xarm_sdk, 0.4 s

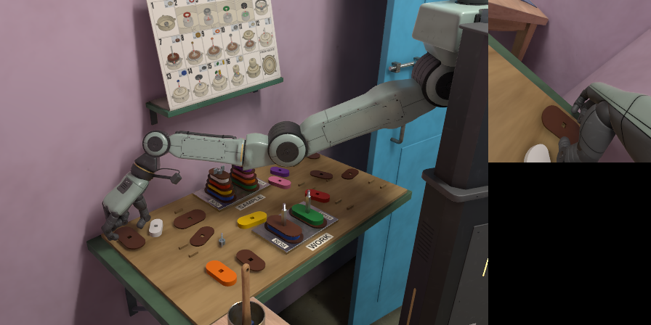R 255 787 39, 10 4 -99, -45 90 -1, 36, tips 20 18 136, 20 94 138, 7 52 89, -13 48 79. Base. Camera -810 751 777, 85 -24 -46, -28 -96 -2
arm.set_servo_cartesian([255.4, 786.8, 38.8, -179.7, 6.3, -153.5])
arm.set_gripper_position(266)
arm.move_thumb(19.9, 18.1, 135.9)
arm.move_index(20.2, 94.4, 137.5)
arm.move_middle(7.4, 52.2, 89.4)
arm.move_ring(-13.3, 48.3, 79.5)
base.move(0.0, 0.0, 0.0)

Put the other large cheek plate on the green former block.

arm.set_servo_cartesian([258.8, 788.9, 28.0, -179.6, 6.2, -154.0])
arm.set_gripper_position(265)
arm.move_thumb(19.9, 17.9, 135.9)
arm.move_index(20.1, 94.3, 137.1)
arm.move_middle(7.3, 52.2, 89.5)
arm.move_ring(-13.4, 47.6, 79.9)
